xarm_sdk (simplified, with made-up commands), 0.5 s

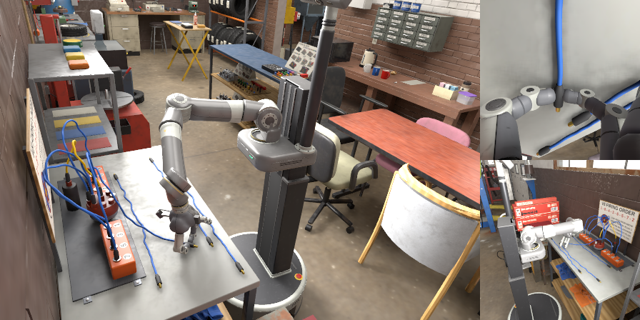R 509 308 3, -15 5 -99, -67 -74 6, 8, tips 0 -18 156, 30 124 157, 0 13 159, -30 125 156. Base. Camera 764 1181 904, -39 -77 -50, -91 41 7
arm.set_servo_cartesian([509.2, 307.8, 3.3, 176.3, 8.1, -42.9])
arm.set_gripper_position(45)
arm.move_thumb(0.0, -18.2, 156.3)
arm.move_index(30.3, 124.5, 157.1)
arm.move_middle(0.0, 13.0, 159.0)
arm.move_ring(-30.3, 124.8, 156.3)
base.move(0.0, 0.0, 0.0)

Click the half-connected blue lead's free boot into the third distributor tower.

arm.set_servo_cartesian([509.4, 307.9, 29.2, 176.9, 7.7, -41.9])
arm.set_gripper_position(0)
arm.move_thumb(0.0, -4.3, 148.5)
arm.move_index(30.3, 125.4, 156.2)
arm.move_middle(0.0, -9.4, 145.6)
arm.move_ring(-30.3, 126.0, 154.9)
